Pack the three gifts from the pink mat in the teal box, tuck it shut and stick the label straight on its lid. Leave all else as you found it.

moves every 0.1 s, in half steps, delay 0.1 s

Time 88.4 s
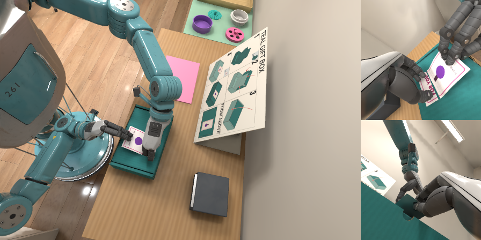C565 R474649299594527479525404487000t514541623i521549625m505551624e401651243 L494654293500600499519501598034t515478624i521429625m504428625e468603379

R503498499503500515500t505517493i499490495m500493496
R505496499508500530500t500499500i500499500m501500500 Lm500500501
R505496499509500536500i500501500m500501500e505494496
R506496497509500536500t500498500i500501500m500502500
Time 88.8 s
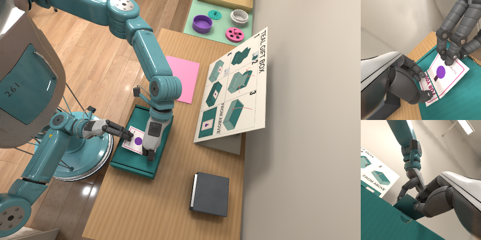C565 R475649299589541480538409484000t514539624i521550625m505551624e401651242 L494653293500600499519501598034t515478624i521429625m504429625e468603379

R508496498509500536500t500499500i500502500m500502500
R505498499511500537500t500498500i500503500m500503500 Lt500499501
R503496499508500533500t501492500i500510500m500507500
R502496501506500529500t501491500m500507501e518492506
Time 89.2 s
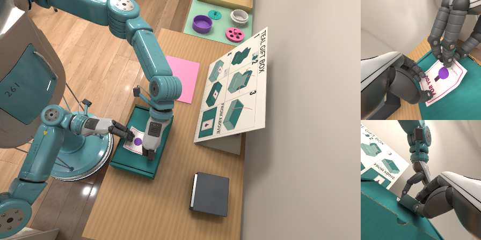C565 R475649299575564484561424478001t514537624i521553625m505554624e403650243 L494653293500600499519501598034t515478625i521429625m504429625e468603379

R500498500504500521500t502492500m499506501
R499498502505500512500t502494501
R496500502t502496501
R494500503 Lt499500499
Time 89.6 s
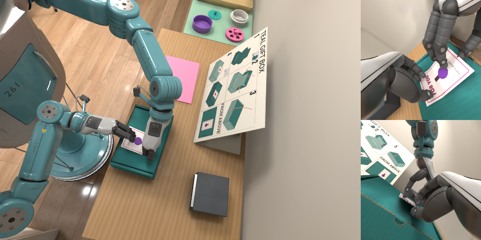C565 R475650299566574486570433475018t515528624i521561625m504561625e405649243 L494653293500600500519500598034t516478625i521429625m504429626e468603379

Rt501499500
R495498501t500500501
R493498500t500502500
R495500501t499504500
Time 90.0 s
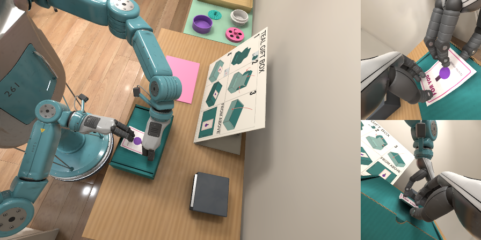C565 R474649300566574486570433475019t516527625i521561625m504562625e405649244 L494653293500600499519501598034t515478624i521429625m504429625e468603379

R495502501
R492502502
R492500502 Lm500498500
R492500502t500501500 Lt499500500
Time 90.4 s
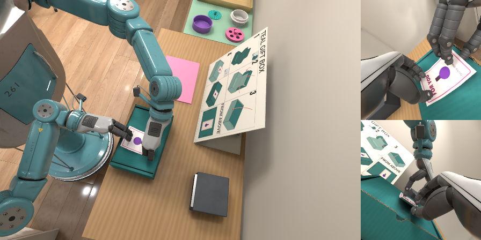C565 R472650300566574486570433475015t515531625i521561625m504562625e404650244 L494653293500600499519501598034t515478624i521429625m504429625e468603379

R495500501
hold
Lm500499501
hold
R497500498
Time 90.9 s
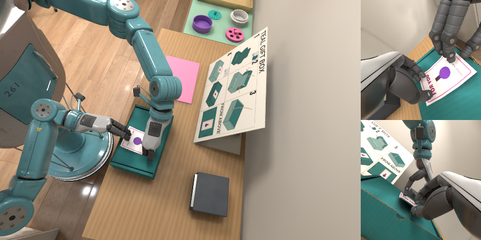C565 R471649300566574486570433475015t515532625i521561625m504562625e404650244 L494654293500600499519501598034t515477624i521429625m504429625e468603379

R478496494496492486500
R460494488495484474500 Lt499501501
R457492479494482466500e452480432 L496494502
R463494471494480466500e452470428 L488484505m500498501
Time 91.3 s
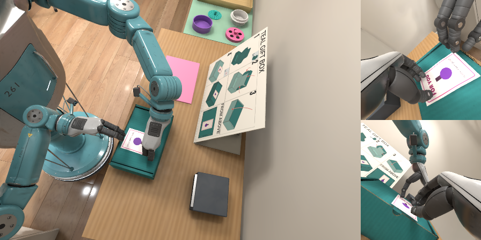C565 R466648299576565490563424482015t515532625i521561625m504562625e399649239 L494653293500600499519501598034t515478624i521429625m504429625e468603379

R466494466494480466500e450462427 L469484510m500499500
R468496463494480466500 L451494513t500499499m500501499
R471496462494480466500 L458506512t501499499
R474498461494482466500 L478518506m500501500
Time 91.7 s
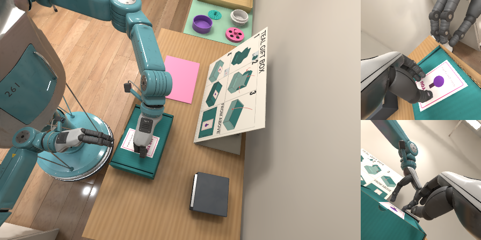C565 R459646292590543499543410494015t515532625i521561625m504562625e389642224 L486651295500600499519501598035t515478625i521429625m504428625e469601385

R475498460494482466500 L492520502e500504504
R476498462495482469500 L497516501
R484498476496488479500
hold
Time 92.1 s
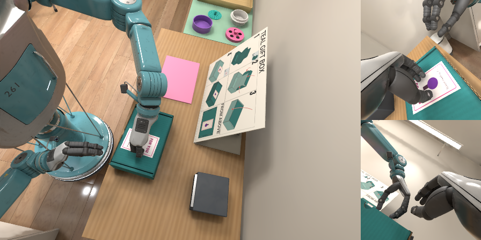C565 R454644284597522510522402502015t515532625i521561625m504562625e380633215 L485654296500600499519501598034t515478624i521429625m504429625e469602387

hold
hold
L496496502t500500501
L488484505
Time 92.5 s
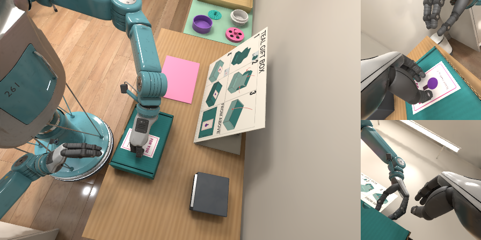C565 R454644284597520511520402502015t515532625i521561625m504562625e379632214 L485654296500600499519501598034t515478624i521429625m504429625e469602387

R500500500 L469482510
L450492514
L458510512
L478520506
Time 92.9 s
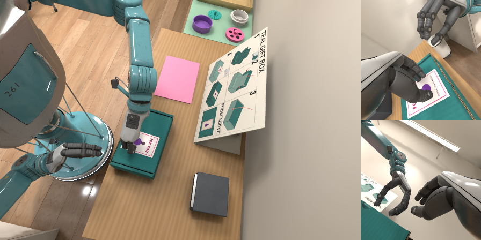C565 R454644284597520511520402502015t515532625i521561625m504562625e379632214 L477652298500600499519501598034t515478625i521429625m504429626e470601391

L493520500
L498514499
Lt500500499
hold
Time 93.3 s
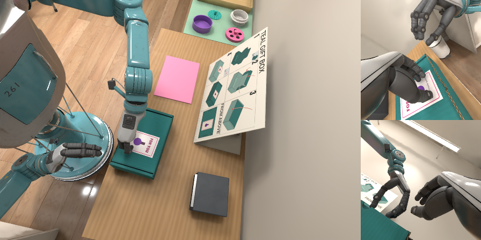C565 R454644284597520511520402502015t515532625i521561625m504562625e379632214 L475654298500600499519501598035t515478625i521429625m504429625e470602392

hold
Lt500498500
R501500498500498500500t500497500i500503500m500503500 L501506503t501502500i500496500m500495500
R498494492t500492500i500509500m500509500 L501484503t501508500i500491500m500488500e502484501
R495488488501498498500t500487500i500514500m500514500 L503460506t501517500i500486500m500482500
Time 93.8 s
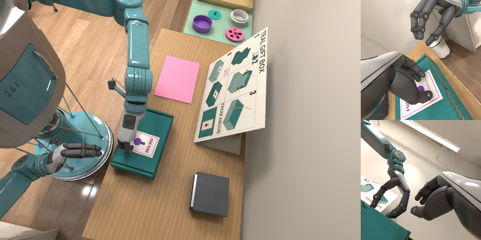C565 R454644284597521512520402503018t515530625i521563625m504563625e379632214 L475654299500600500519500598037t515479624i521427625m504427625e470602392

R492486486501496498500t500483500i500517500m500516500 L512444528497496501500t500519500i500483500m500481500
R493486484501496498500t500482500i500517500m500517500 L520448553495492501500t500518500i500482500m500484500
R495486485499496497500t500481500i500517500m500517500 L527456572492490502500t500515500i500486500m500485500
R495486485499496497500t500482499i500517500m500518500 L529462580490488501500t500514499i500486499m500487500
